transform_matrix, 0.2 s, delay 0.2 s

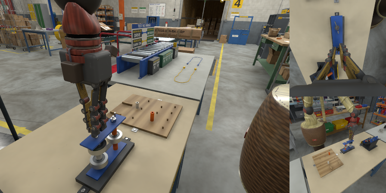R 450 477 157, 1 1 -100, -94 -35 -1, 13. Base. Camera 145 611 396, 63 -63 -45, -70 -72 3
matrix: 0.348 -0.937 0.011 0.450 -0.938 -0.348 0.007 0.477 -0.003 -0.012 -1.000 0.157; gripper: 0.013
base: 0.000 0.000 0.000

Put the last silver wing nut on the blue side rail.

matrix: 0.348 -0.937 0.011 0.451 -0.938 -0.348 0.006 0.477 -0.002 -0.012 -1.000 0.152; gripper: 0.009
